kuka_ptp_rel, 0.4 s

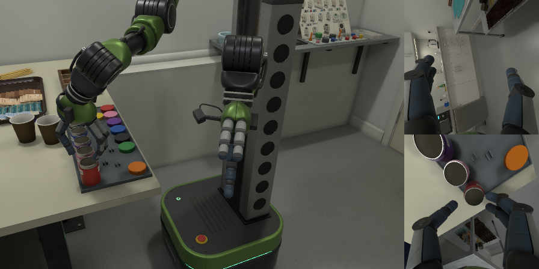R joints -52 50 39 -40 -85 -94, 541 260 849, -1 0 -100, -85 52 0, 51, tips 0 -35 145, 12 34 147, -12 33 147. L joints 58 -9 134 0 -102 0, 323 600 952, 48 75 -46, -25 -38 -89, 126, tips 0 75 145, 12 -74 147, -12 -74 147. Torso joints 588. Base. Camera 573 1020 1306, -36 -79 -50, -91 41 3

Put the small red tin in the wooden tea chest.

R: PTP_REL {A1 -0.08, A2 0.70, A3 -4.66, A4 -0.28, A5 2.99, A6 2.61}
R: GRIP(51.2)
